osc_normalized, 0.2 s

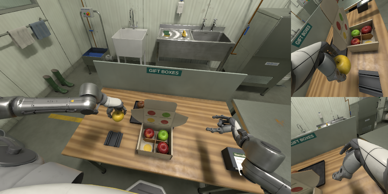R 518 -253 244, 36 67 -64, 88 -47 0, 50, tips 11 5 134, 16 97 135, 7 47 80, -11 43 71. L 465 280 201, -6 6 -100, -61 79 9, 43, tips 12 -11 134, 17 -92 135, 7 -49 67, -11 -47 60. Camera 131 20 779, 66 17 -73, 24 -97 0

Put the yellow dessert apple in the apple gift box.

[-0.001, 0.000, -0.003, 0.000, 0.000, 0.000, 0.03, 0.000, 0.000, 0.000, 0.000, 0.000, 0.000, 0.000, 0.000, 0.000, 0.000, 0.000, 0.000, -0.130, -0.239, -0.021, -0.073, -0.019, 0.141, 0.46, 0.000, 0.000, 0.000, 0.000, 0.000, 0.000, 0.000, 0.000, 0.000, 0.000, 0.000, 0.000]
